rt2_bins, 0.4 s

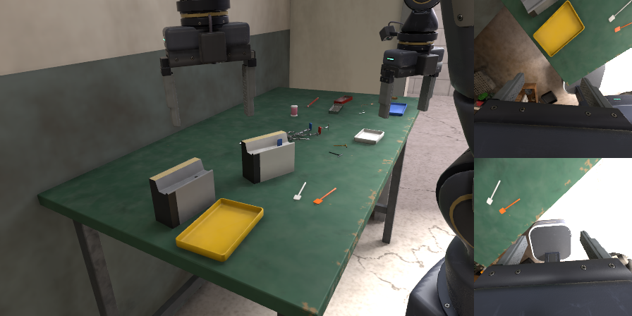R 447 -56 201, 3 0 -100, 0 -100 0, 95. L 385 379 271, 2 -1 -100, -8 -100 1, 100. Camera -84 507 405, 87 -30 -40, -35 -94 -5

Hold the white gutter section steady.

0 152 160 124 131 95 134 186 176 106 114 117 114 73 58
